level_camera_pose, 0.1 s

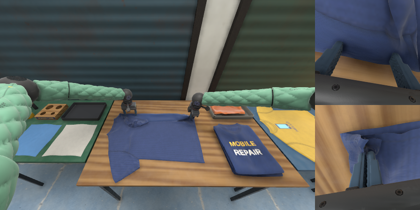R 273 670 612, 0 99 17, -3 17 -99, 3. L -232 703 668, 0 100 1, -100 0 0, 80. Base. Head 0 41. Camera 1520, 0 67 75, 100 0 0
R568667403500599517497517401003 L442676417500600501400500500080 B500500500 E500500

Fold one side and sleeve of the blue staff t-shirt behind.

R568667402500598521497521402000
